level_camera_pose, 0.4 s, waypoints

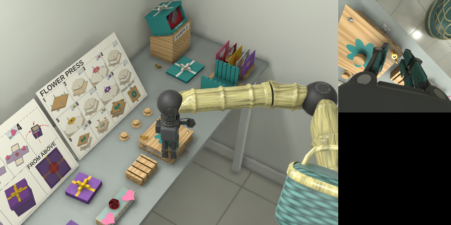R 4 1278 1054, 1 100 0, -15 0 -99, 40. Base. Camera 2143, 0 72 69, 100 0 0
R501820514501600500485500401040 B500500500

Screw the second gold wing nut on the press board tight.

R501819514501600500485500401000
